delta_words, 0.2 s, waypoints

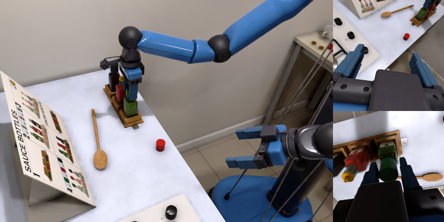R -70 744 870, 0 100 0, 43 0 -90, 44. L 233 604 512, -75 57 33, 40 0 92, 94. Base. Camera 876, 6 69 72, 100 -8 0

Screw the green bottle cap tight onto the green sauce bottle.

R right 1 up 3 ccw 23 L right 0 B500500500
